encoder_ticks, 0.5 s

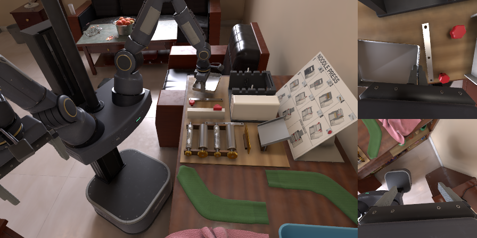R joints 49 1 36 80 -20 94 -16, 363 -405 395, 0 0 -100, 0 -100 0, 110. L joints 19 25 -22 115 -14 29 -15, 334 420 56, 0 0 -100, 19 -98 0, 2. Torso joints 509. Base. Camera 766 -461 786, -41 59 -69, 85 52 -6
2609,2055,2453,2962,1822,3118,1866,110,2267,2333,1802,3358,1889,2383,1873,2,509,0,0,2048

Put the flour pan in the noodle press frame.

2608,2056,2453,2962,1822,3118,1866,110,2333,2238,1902,3440,1772,2402,1487,0,509,0,0,2048
